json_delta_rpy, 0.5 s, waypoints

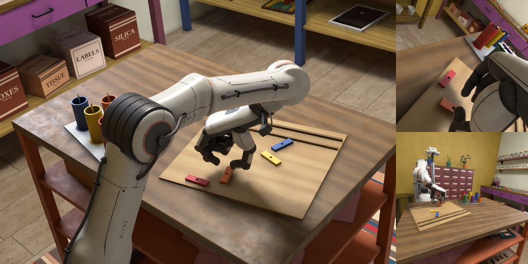R 565 29 38, -2 7 -100, -24 97 7, 11, tips 25 43 154, 25 90 157, 9 61 105, -14 57 94, -30 55 85. Base. Camera -312 -599 902, 64 51 -57, 57 -82 -10

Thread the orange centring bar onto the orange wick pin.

{"arm": {"position": {"x": 0.3, "y": -1.2, "z": -27.3}, "rotation": {"roll": -0.1, "pitch": 0.1, "yaw": 0.0}, "grip": 0.09, "thumb": {"thumb_x": 0.0, "thumb_y": 0.1, "thumb_z": 0.0}, "index": {"index_x": 0.0, "index_y": -0.3, "index_z": -0.1}, "middle": {"middle_x": -0.1, "middle_y": 0.2, "middle_z": 0.3}, "ring": {"ring_x": -0.1, "ring_y": 0.1, "ring_z": -0.3}, "little": {"little_x": 0.4, "little_y": -0.1, "little_z": -0.1}}, "base": {"forward": -0.1, "left": 0.1, "turn_left": 0.0}}
